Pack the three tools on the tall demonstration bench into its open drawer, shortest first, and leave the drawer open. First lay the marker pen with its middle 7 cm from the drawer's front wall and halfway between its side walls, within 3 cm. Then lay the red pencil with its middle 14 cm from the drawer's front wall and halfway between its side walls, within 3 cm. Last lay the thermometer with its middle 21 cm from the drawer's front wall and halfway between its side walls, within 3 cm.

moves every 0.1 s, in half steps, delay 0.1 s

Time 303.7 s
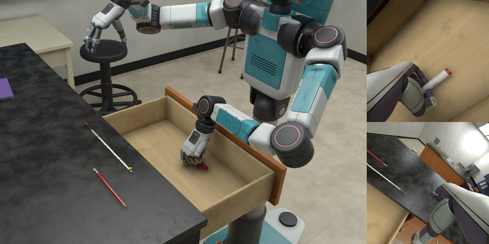C533 R447625543500600500421500439093t515490622i521603619m504605623r487605619l472601598e473628623 L522717517525595519576469558000t517467605i518438605m507467570r492471564l483469556e581653458

Lt499508500i499492501m500499506r500500503l500501504
Lt500507500i499492501m499498511r500499506l500501507
Lt500503499i499492501m500498507l500501508
Lt501499499i499493501m500500507r500501506l500499508
Lt500498499m500499506r499500506
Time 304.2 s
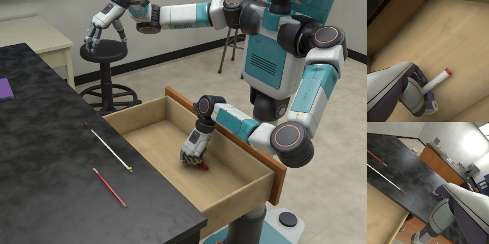C533 R447625543500600500420500439093t515490622i521603619m504605623r487605619l472601598e473628623 L522716517525595519576469558010t517475605i518433604m507466579r492470569l482470562e581653458

hold
Ll500499502
Li499496502m500499503r500499502l500499502
L502500499m500499502r500499502l500499502
L499486498r500499502l500499502
L494468492500500500500t500498501i499498502r500499501l500499503
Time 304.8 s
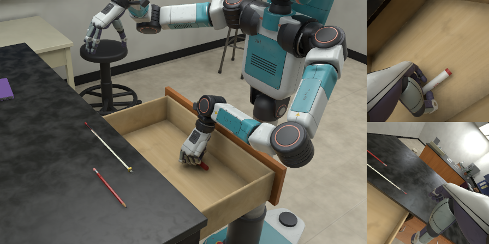C533 R447625543500600500420500439093t515490622i521603619m504605623r487605619l472601598e473628623 L522716517524595518576469558010t517473604i518431604m507465586r492470577l482468568e581653458

L482448478500500503500t500497500i500505500e493466485
L469436463498500504500i501506499
L461430452495500504500t500499500i500504499
L458426446494500505500t500499499i500502498m500500499r500500499l501500500
L457424445495500507500t500502500i500502500m500499500r500500499
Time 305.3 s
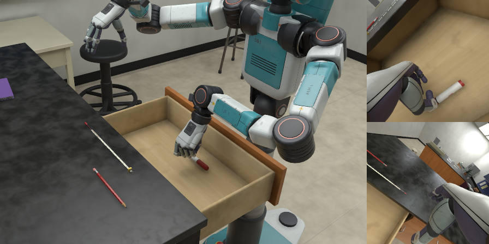C533 R447625543500600500420500439093t515490622i521603619m504605623r487605619l472601598e473628623 L515702509522596517576472558007t517470604i518433605m507464586r492469578l482467570e579644454

L457426445495500507500i500501500
L454428442495500507500t500500499i500503499m499500500e496448483
L453430440495500507500t500500501i500501500m500500501l500500501
L452436436495500507500t500499500i500502500
L451444429495500507500t501497500i501504499m500501498r500501498l501500499
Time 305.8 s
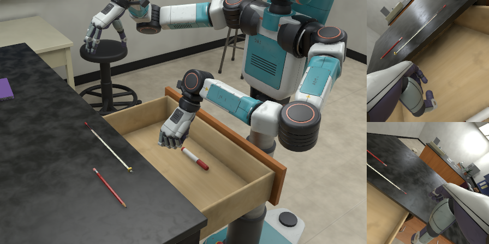C533 R447625543500600500420500439093t515490622i521603619m504605623r487605619l472601598e473628623 L503682493516598512578480559006t517471603i518435604m506464586r492469578l482468570e579631449

L449454423494500508500t500499500i500499500m499500500r499500500l500500501
L449464420494500508500
L450472417495500509500m500499501r500500501l500500501e497478497
L448482415493500511500
L449490413492500509500
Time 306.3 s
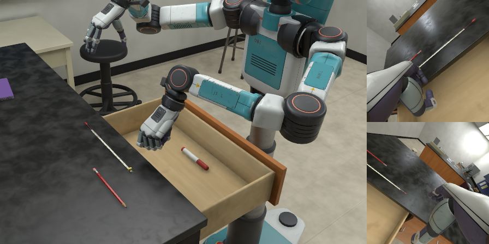C533 R447625543500600500420500439093t515490622i521603619m504605623r487605619l472601598e473628623 L488671472510599508579488560005t517470604i518435605m506464586r491469578l481468571e579624448

L449498413494500508500
L449502413494500508500r500500499
L448504415494500508500e476498512
L444508422495500507500e464496519
L442512433497500505500e455500527
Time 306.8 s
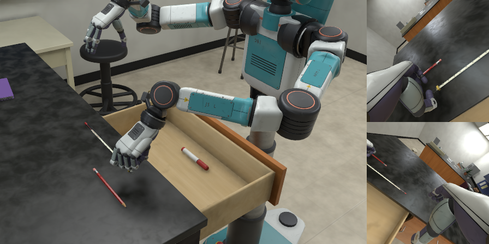C533 R447625543500600500420500439093t515490622i521603619m504605623r487605619l472601598e473628623 L473670448503600502580497560006t517470604i518434605m506464586r491469578l482468570e574623450

L452512454
L464510472
L483506488
L495502497
L500500500498498501500
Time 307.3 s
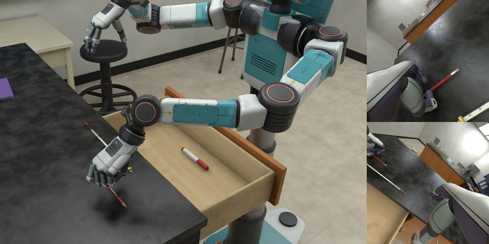C533 R446625543500600500420500439093t515490622i521603619m504605623r487605619l472601598e473627623 L462672436501600501580499560006t517470604i518434605m506464586r491469578l482468570e564623456

hold
hold
hold
L500512500
L498524501
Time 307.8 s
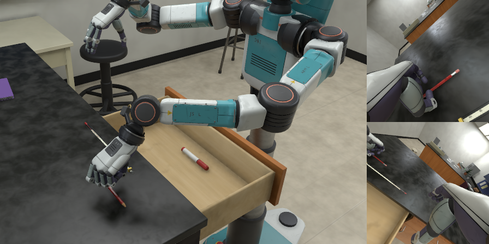C533 R447625543500600500420500439093t515490622i521603619m504605623r487605619l472601598e473627623 L462672436500600500579500561006t517470604i518434605m506464586r491469578l482468570e564623456

L498530504
L500526503
L501514502
L501508502
hold
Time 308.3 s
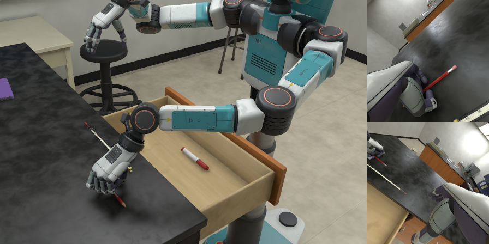C533 R447625543500600500420500439093t515490622i521603619m504605623r487605619l472601598e473627623 L462678436500600500579500561006t517470604i518435604m506464586r491469578l482468570e564626457

Lt500498500i499500501
Lt500495500i500503501
hold
Li500504501
Lt500498500i500504500
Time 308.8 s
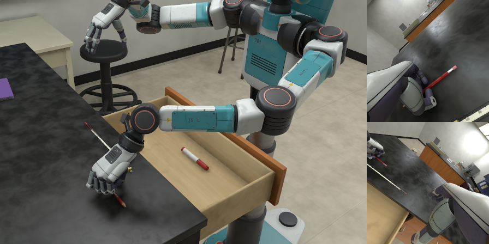C533 R447625543500600500421500439093t515490622i521603619m504605623r487605619l472601598e473627623 L461678436500600500579500561000t517466604i518437604m506464586r491469578l482468570e564626457

Li500504500
Lt500498500i500504500
Lt500498500i500504500
Lt500497501i500504500
Li500504500
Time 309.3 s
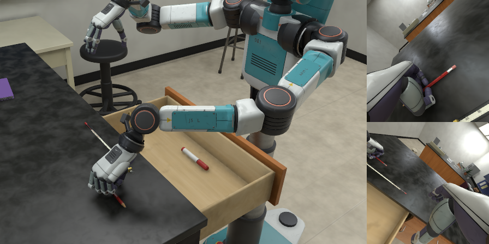C533 R447625543500600500420500439093t515490622i521603619m504605623r487605619l472601598e473627623 L461678436500600500579500561000t517463603i519443603m506464586r491469578l482468570e564626457

Li500500501
Lt501500499i501501499r500500499
L500504500t501498498i501503498m500502496r500501496l501500497
L500496500l502501496
L501484502t500496499m500502496r500501496
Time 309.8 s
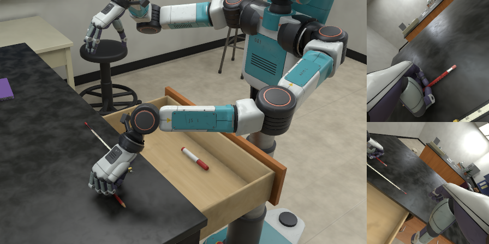C533 R447625543500600500420500439093t515490622i521603619m504605623r487605619l472601598e473627623 L462678436500600500579500561000t518462603i520445603m506464585r492469577l482468569e564626457

L501468502i500503499m500502496r500501496l501501496
L501458502t500496498i500503498m500502496r500501496
L500458500t501495498i501504498m500501496r500501496l501500497
L502466499t501494497i501505497m500501496r500501496l501500497
L502478499m500501496r500501496l501500496
